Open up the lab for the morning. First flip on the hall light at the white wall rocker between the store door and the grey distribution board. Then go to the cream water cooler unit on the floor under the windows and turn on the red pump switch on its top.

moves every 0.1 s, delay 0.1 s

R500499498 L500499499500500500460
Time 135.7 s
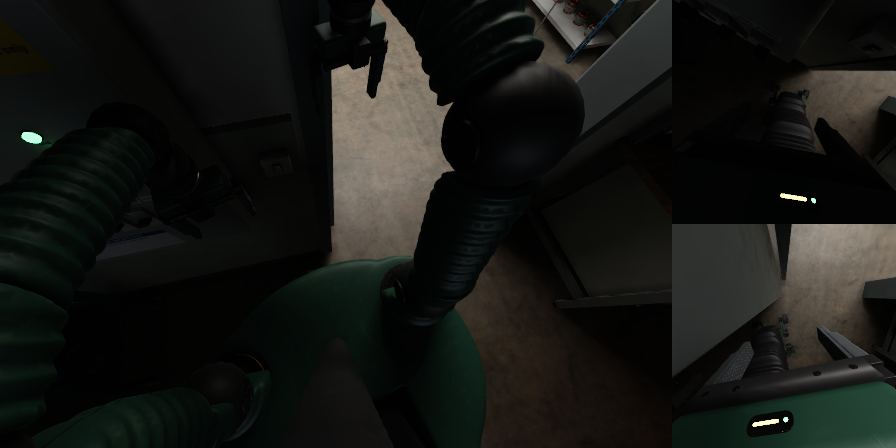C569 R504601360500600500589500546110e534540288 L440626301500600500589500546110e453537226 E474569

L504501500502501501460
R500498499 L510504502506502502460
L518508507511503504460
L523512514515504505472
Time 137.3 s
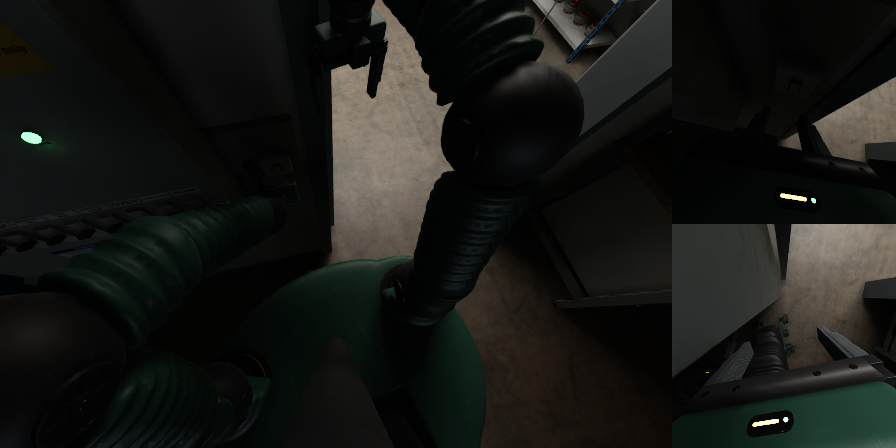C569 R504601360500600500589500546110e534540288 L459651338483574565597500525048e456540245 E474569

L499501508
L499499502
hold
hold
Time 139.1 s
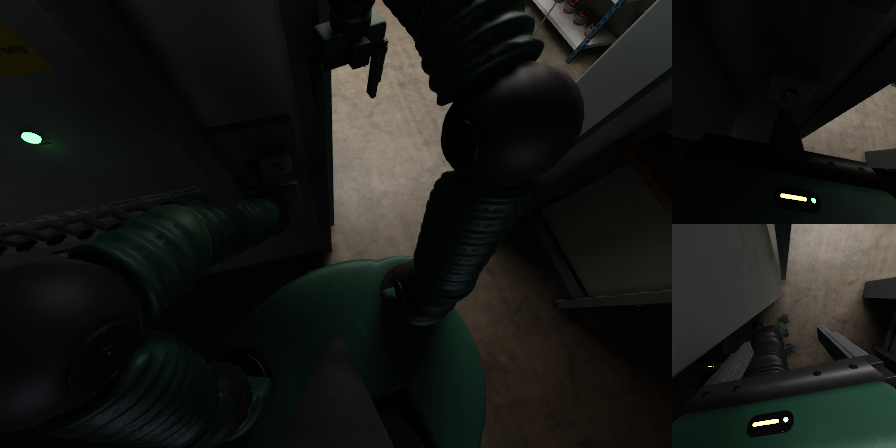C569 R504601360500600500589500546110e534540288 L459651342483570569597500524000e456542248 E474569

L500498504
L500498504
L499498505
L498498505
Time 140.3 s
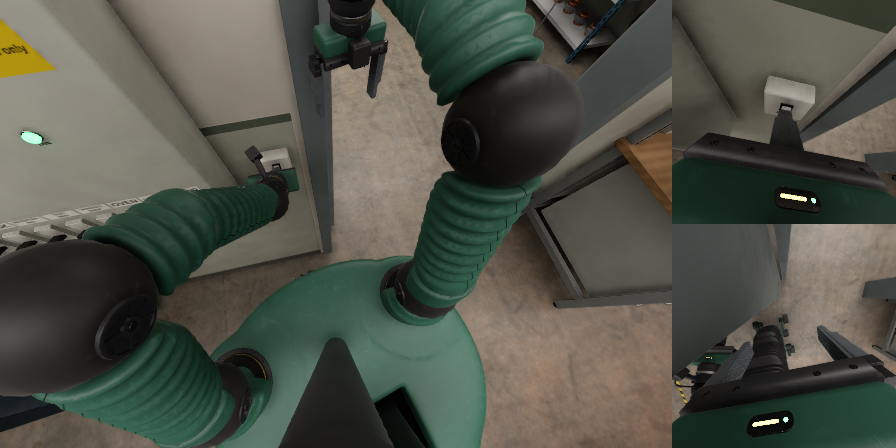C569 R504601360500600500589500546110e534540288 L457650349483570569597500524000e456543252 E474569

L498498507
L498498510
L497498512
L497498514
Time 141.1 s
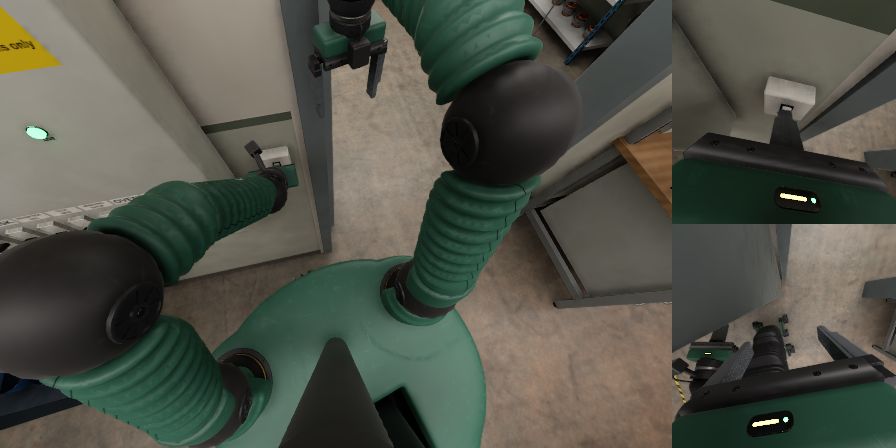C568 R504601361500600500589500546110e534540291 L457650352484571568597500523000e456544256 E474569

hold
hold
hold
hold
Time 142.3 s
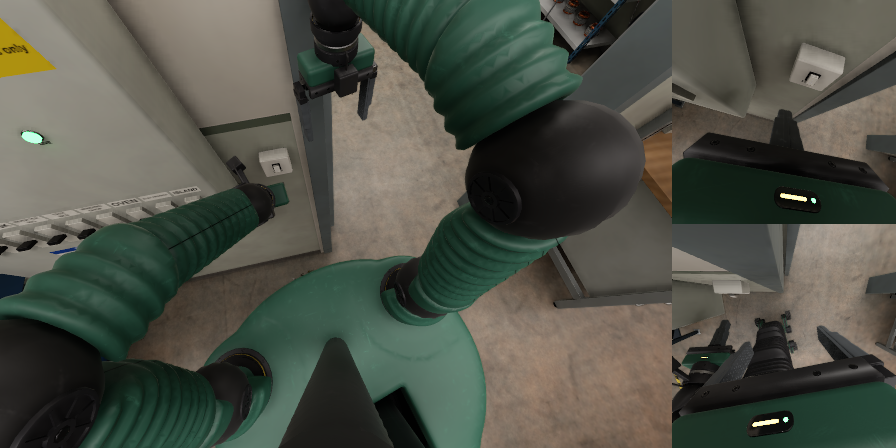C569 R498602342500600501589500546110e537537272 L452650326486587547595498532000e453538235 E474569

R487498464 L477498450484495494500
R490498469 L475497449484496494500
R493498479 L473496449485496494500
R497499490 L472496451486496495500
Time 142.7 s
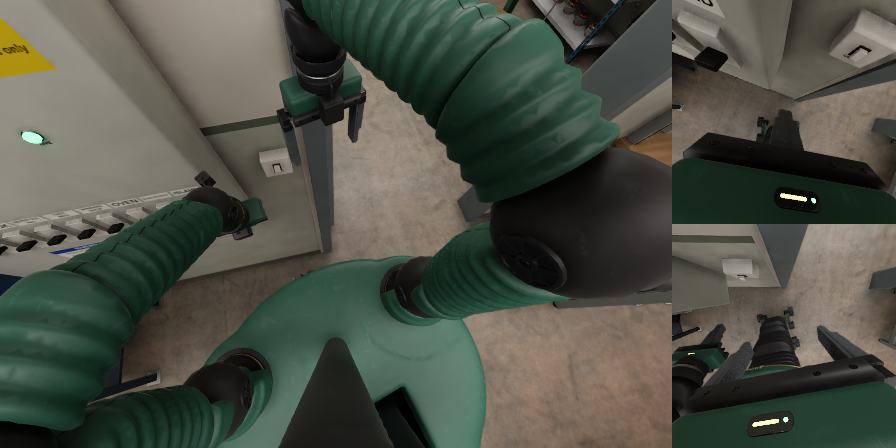C569 R493602328500600500589500546110e539537265 L442650306492596526592498539000e454537225 E474569

L470496453486496496500
L469495453486496496500
L471495456488497496500
L477496465491498497500
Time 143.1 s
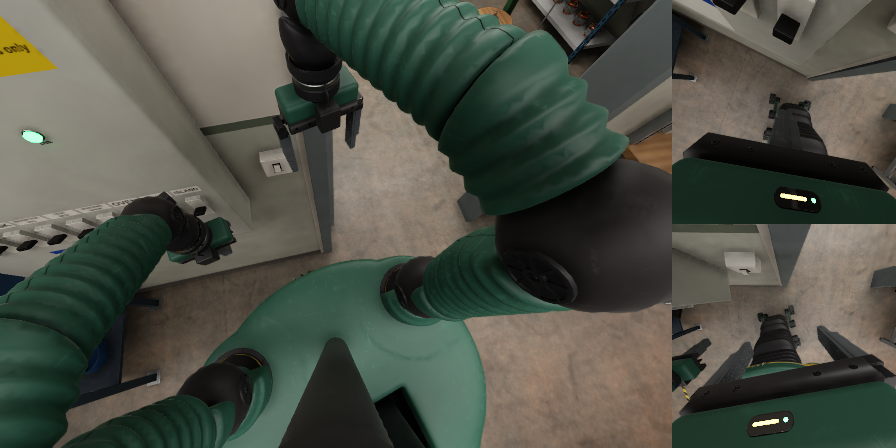C569 R493602327500600500589500546110e539537264 L430648286498600508590499544000e454537219 E474569

L485497475493498499500
L493498487496499500500
hold
hold
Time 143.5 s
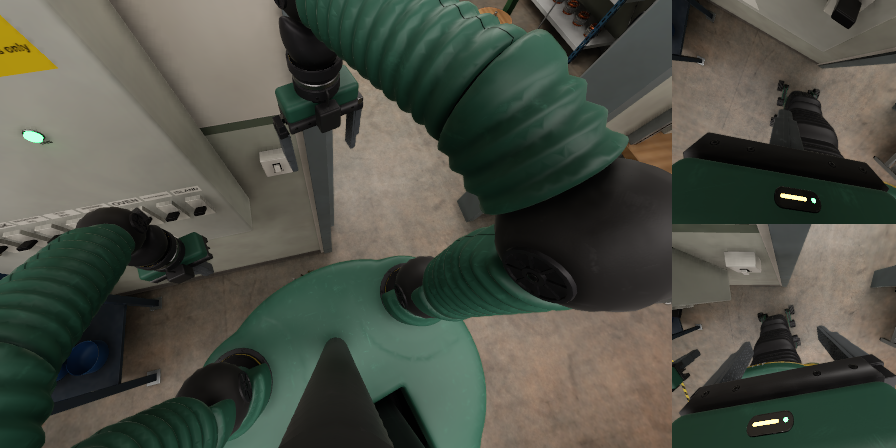C569 R493602327500600500589500546110e539537265 L425647278500600501589500546000e454537219 E474569

hold
hold
hold
R501498498
R501497497
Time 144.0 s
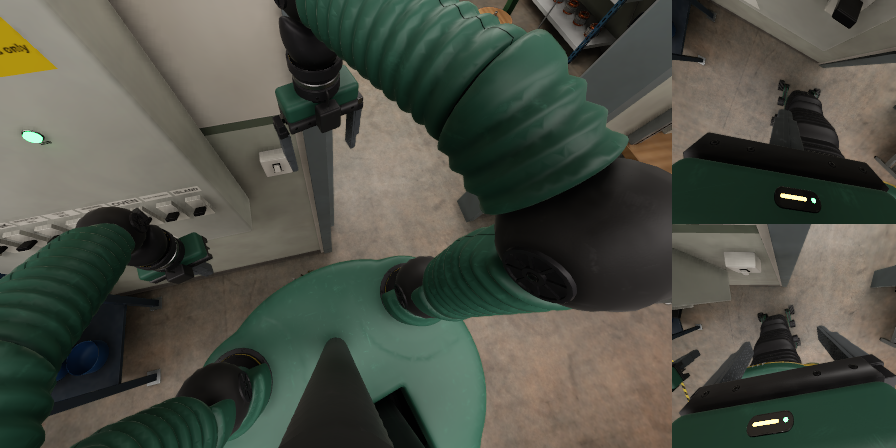C569 R493602327500600500589500546110e539537264 L425648278500600500589500546000e454537219 E474569

hold
hold
hold
E502497
E517479
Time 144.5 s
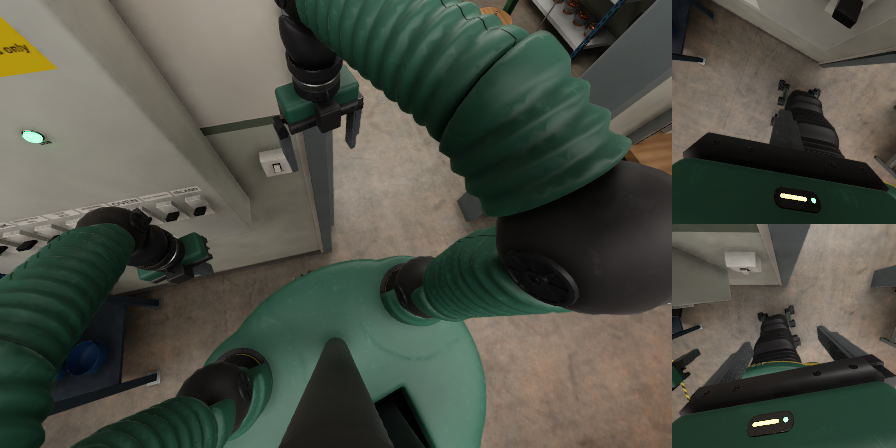C569 R493601327500600500589500546110e539537264 L425648278500600500589500546000e454537219 E474569

E542449
E570415
E589391
E595384
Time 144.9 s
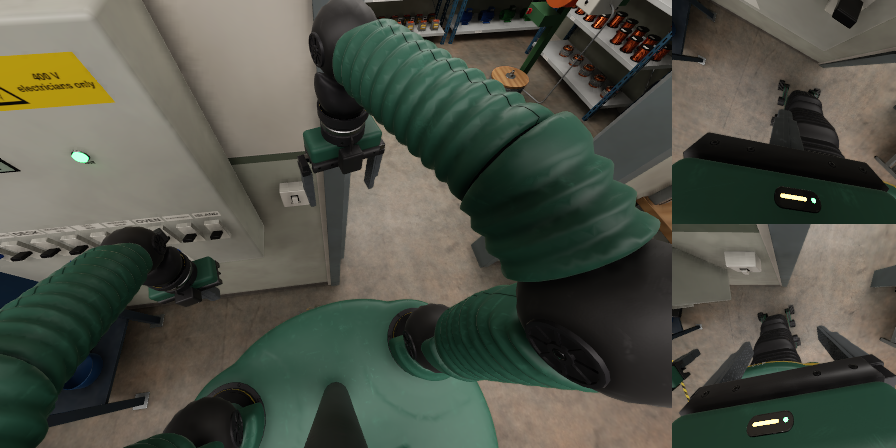C555 R510605322500600500596500528110e544540252 L434651288500600500596500528000e451540224 E485555

E585396
E561425
hold
hold
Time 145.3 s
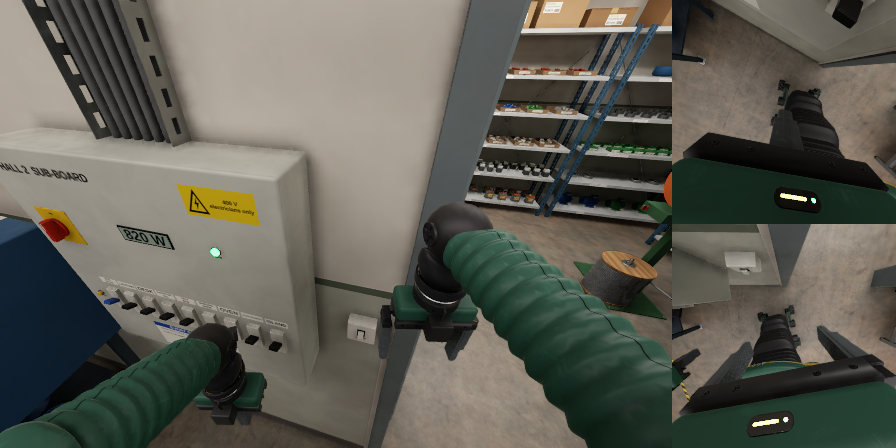C531 R540613309500600500600500493110e548548231 L456659302500600500600500493000e451548237 E504531

hold
hold
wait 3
B500500501
B499500504
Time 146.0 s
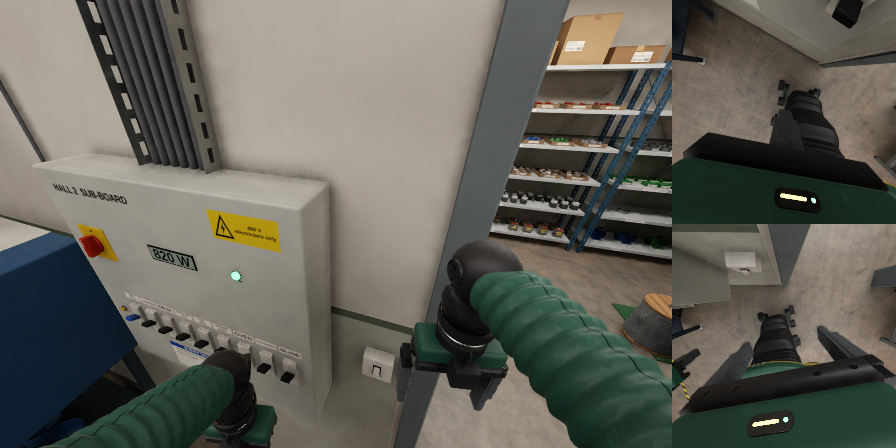C529 R542614307500600500600500491110e548549230 L459660303500600500600500490000e452549238 E506529

B498501509
B498501514
B497502519
B496502524
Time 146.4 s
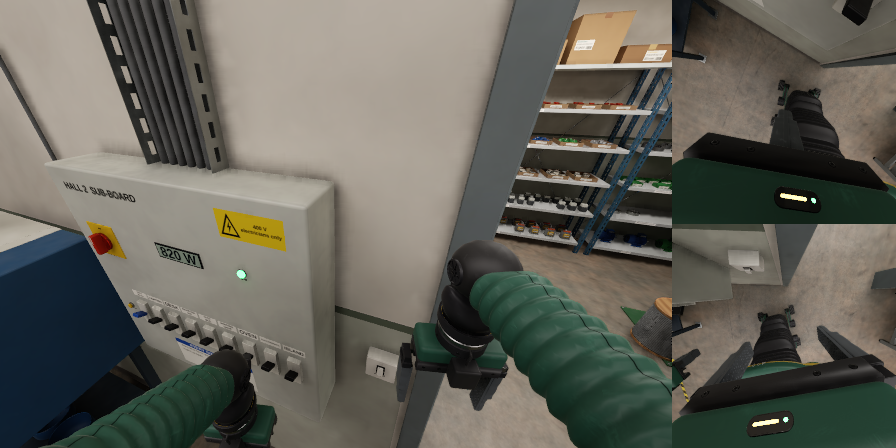C529 R542614307500600500600500491110e547549230 L458660303500600500600500490000e451549237 E506529

B495502529
B495502533
B494503537
B494503541
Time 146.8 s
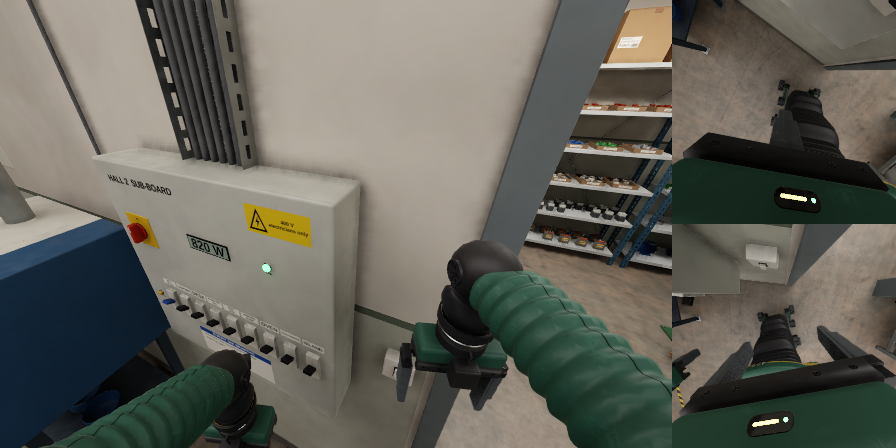C529 R542614307500600500600500491110e547549230 L459660303500600500600500490000e451549237 E506529

B493503546
B492504550
B491504554
B491504558
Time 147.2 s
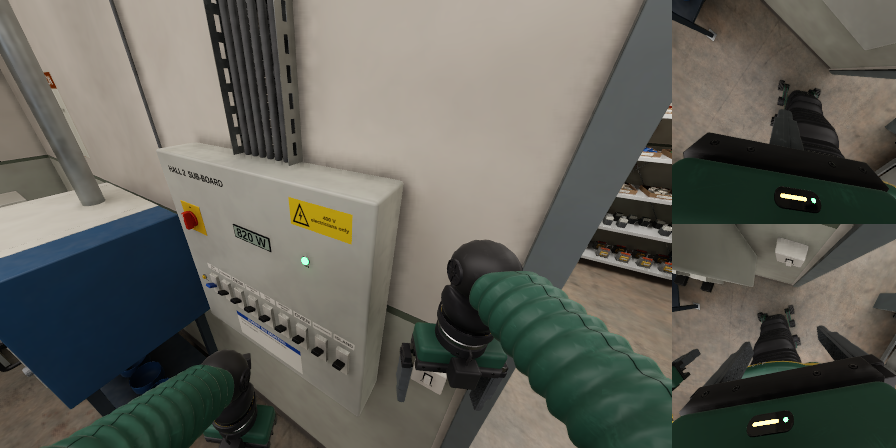C529 R542614307500600500600500491110e547549230 L458660303500600500600500490000e451549236 E506529

B490504561
B489505564
B489505568
B489505571
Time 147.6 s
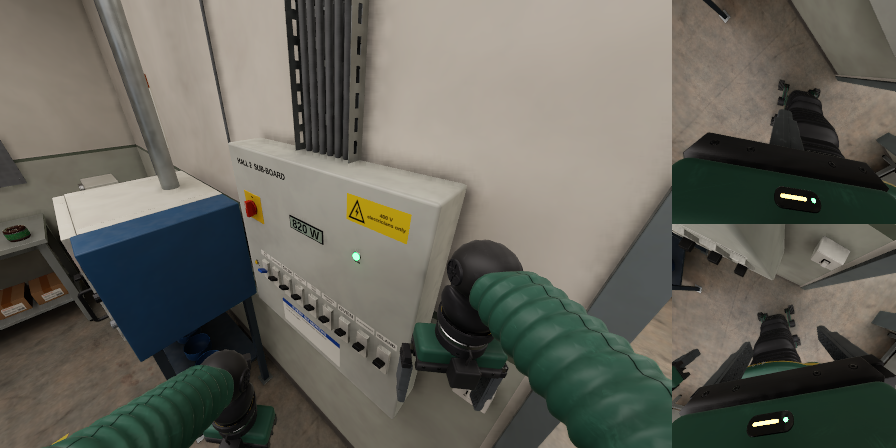C529 R542614307500600500600500491110e547549230 L459660303500600500600500490000e451549236 E506529

B488505573
B488505575
B487505578
B487505580
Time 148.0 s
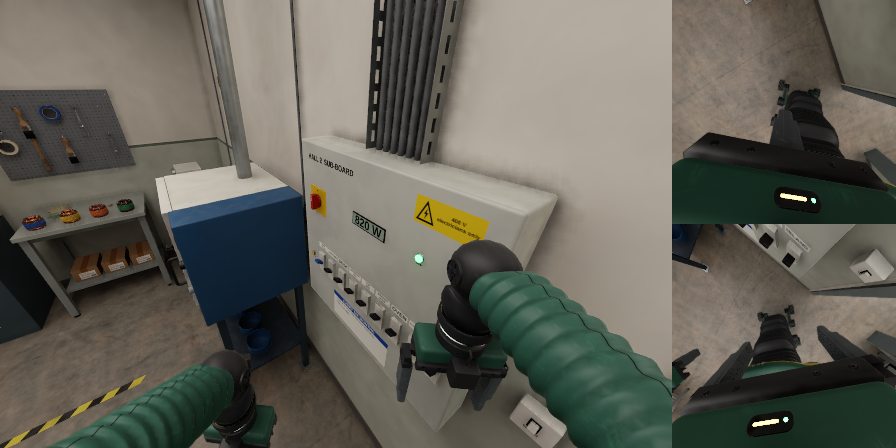C529 R542614307500600500600500491110e547549230 L459660303500600500600500490000e451549235 E506529

B487505582
B487505583
B486506584
B486506585
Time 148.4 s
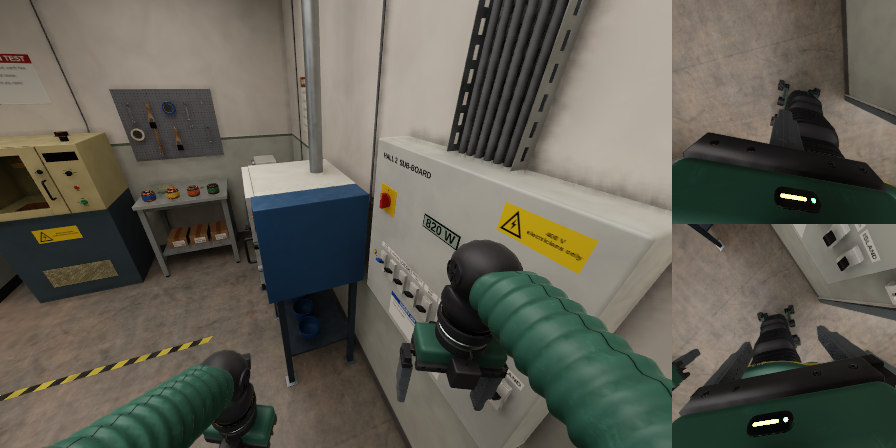C529 R542614307500600500600500491110e547549230 L459660303500600500600500490000e451549235 E506529

B486506586
B486506586
B486506586
B486505586
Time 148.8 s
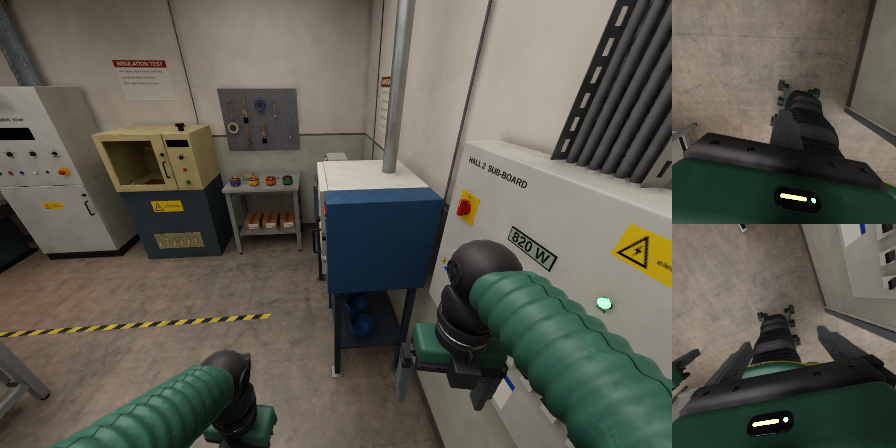C529 R542614307500600500600500491110e547549230 L459660303500600500600500490000e451549235 E506529

B486505585
B486506585
B487506584
B487505582
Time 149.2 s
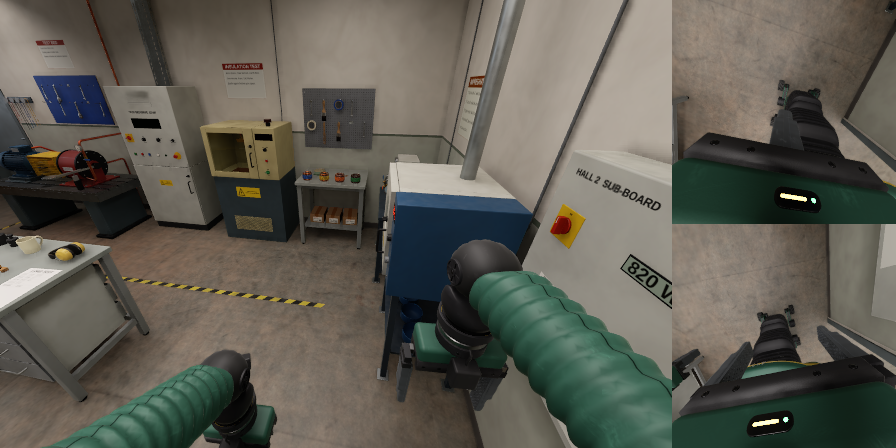C529 R542614307500600500600500491110e547549230 L459660303500600500600500490000e451549235 E506529

B487505581
B487505579
B487505577
B488505575
